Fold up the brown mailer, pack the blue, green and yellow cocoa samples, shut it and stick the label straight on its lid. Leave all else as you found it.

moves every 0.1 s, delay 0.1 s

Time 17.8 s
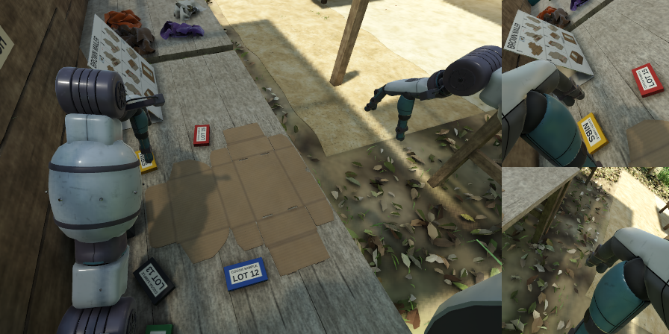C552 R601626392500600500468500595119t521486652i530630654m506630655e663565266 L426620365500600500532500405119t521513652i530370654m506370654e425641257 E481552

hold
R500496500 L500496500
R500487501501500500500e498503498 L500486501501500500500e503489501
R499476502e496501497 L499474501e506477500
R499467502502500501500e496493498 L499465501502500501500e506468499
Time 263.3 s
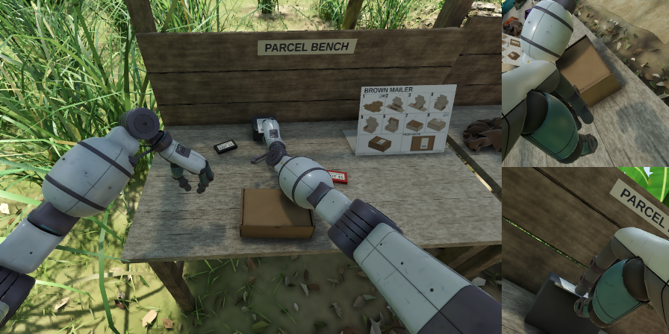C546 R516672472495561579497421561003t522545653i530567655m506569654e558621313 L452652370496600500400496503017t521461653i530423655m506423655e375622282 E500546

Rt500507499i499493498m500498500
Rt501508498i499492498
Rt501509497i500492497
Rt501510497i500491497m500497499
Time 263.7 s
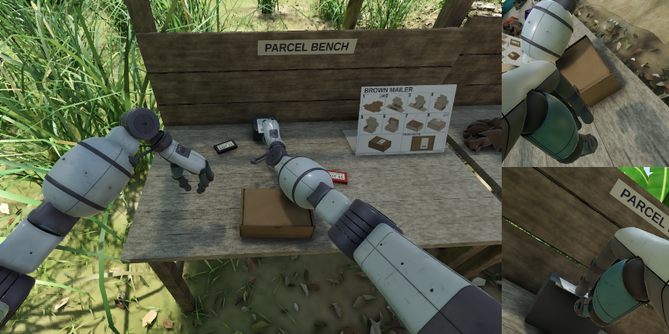C546 R516672472495561579497421561002t521545653i529567655m506569654e558621313 L452652370496600500400496503017t521461653i530423655m506423655e375622282 E500546

hold
Rt501510497i500490496
Rt501511497i499489496
Rt501512496i499489495m500496498
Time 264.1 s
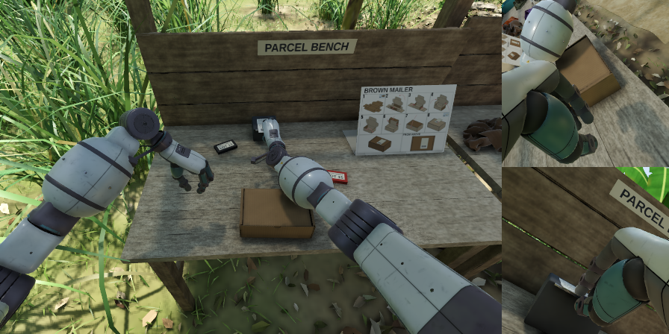C546 R516672472495561579497421561001t522546653i530566655m506568654e558621313 L452652370496600500400496503017t521461653i530423655m506423655e375622282 E500546

hold
Rt502513496i500487495
R499501500
R500496499t502514496i500486495m500495498
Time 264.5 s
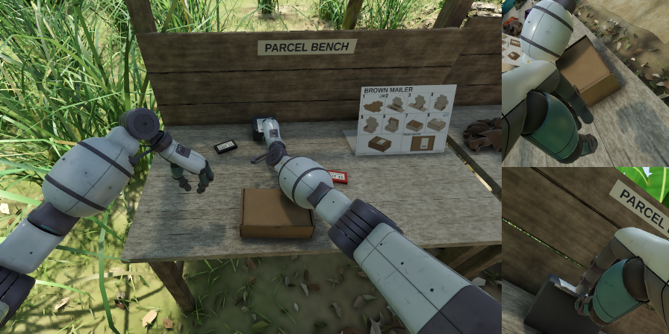C546 R516672472495561579497421561000t522547652i530567655m506568654e558621313 L452652370496600500400496503017t521461653i530423655m506423655e375622282 E500546

R499491497
R499487496
R500483494
R501480492
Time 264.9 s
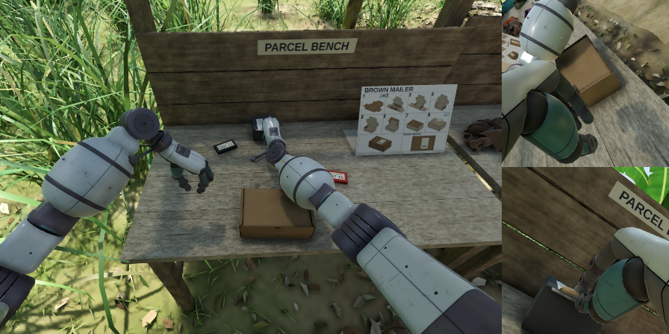C546 R515668470495562579497421562000t522550652i531564654m506567654e561624309 L452652370496600500400496503017t521461653i530423655m506423655e375622281 E500546

R501478491
R501477490
R502476490
R501474489
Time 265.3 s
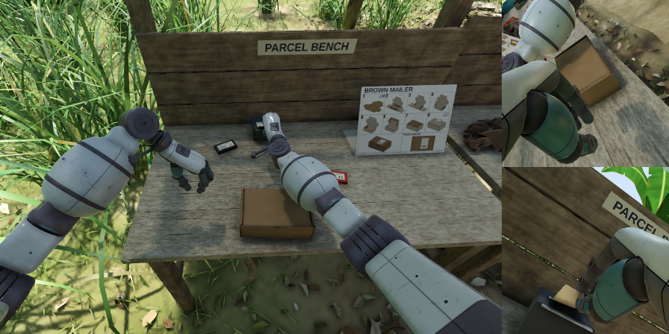C546 R516660467495562578497421562000t522549652i531564654m506567654e566628306 L452652370496600500400496503017t521461653i530423655m506423655e375622281 E500546

R500474488
R501475489
R500483491
R501492496
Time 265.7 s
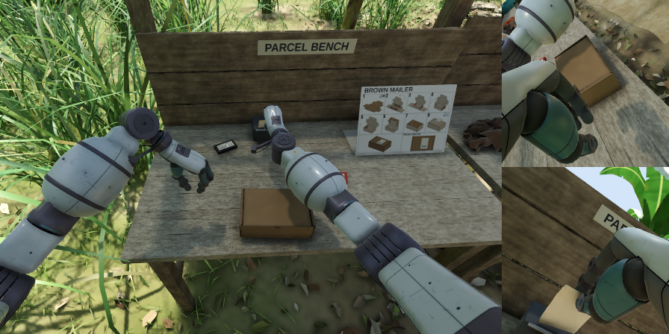C546 R516649462495562579497421562000t522549652i531564654m506567654e574629302 L452652370496600500400496503017t521461653i530423655m506423655e375622282 E500546

Re504498501
hold
hold
hold
